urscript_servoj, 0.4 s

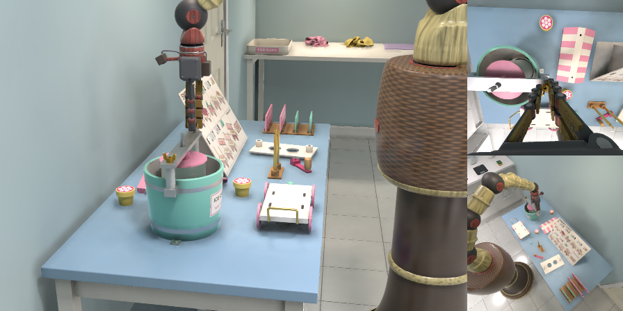R joints -14 45 19 71 0 44 -163, 718 170 246, 1 0 -100, -5 -100 0, 14. Torso joints 399. Base. Camera 542 1639 662, 4 -94 -33, -100 -5 0
servoj([-0.2429, 0.7819, 0.3341, 1.2369, -0.0029, 0.7745, -2.8441])
rq_move(228)
set_torso([0.399])
set_base([0.000, 0.000, 0.0000])

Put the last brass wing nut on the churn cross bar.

servoj([-0.2379, 0.7765, 0.3401, 1.2467, 0.0010, 0.7684, -2.8517])
rq_move(255)
set_base([0.000, 0.000, 0.0003])
